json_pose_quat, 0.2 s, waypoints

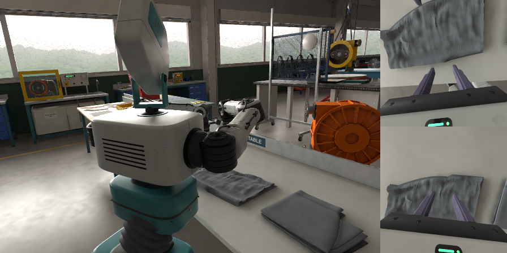R 611 -40 949, 13 -6 -99, -37 -93 1, 57. L 434 30 945, 2 1 -100, -37 -93 -1, 58. Base. Camera -498 -510 1417, 81 53 -25, 53 -84 -5
{"right": {"position": [0.611, -0.040, 0.949], "rotation": [0.017, 0.980, -0.186, 0.072], "gripper": 0.057}, "left": {"position": [0.434, 0.030, 0.945], "rotation": [0.005, -0.982, 0.187, -0.009], "gripper": 0.058}, "base": [0.000, 0.000, 0.000]}

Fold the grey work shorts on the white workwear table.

{"right": {"position": [0.614, -0.041, 0.947], "rotation": [0.018, 0.980, -0.186, 0.070]}, "left": {"position": [0.437, 0.030, 0.944], "rotation": [0.004, -0.982, 0.187, -0.007]}, "base": [0.026, 0.000, 0.001]}
